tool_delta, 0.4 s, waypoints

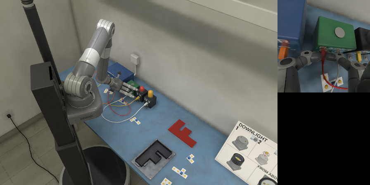R -107 1281 1309, 62 74 28, 66 -29 -69, 6, tips 0 -17 157, 30 126 155, 0 12 159, -30 122 160. Base. Camera 1324, 0 71 71, 100 1 0

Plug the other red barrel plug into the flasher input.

R499500500500500500505t500496500i500499501m500503500r500501500 B500500500
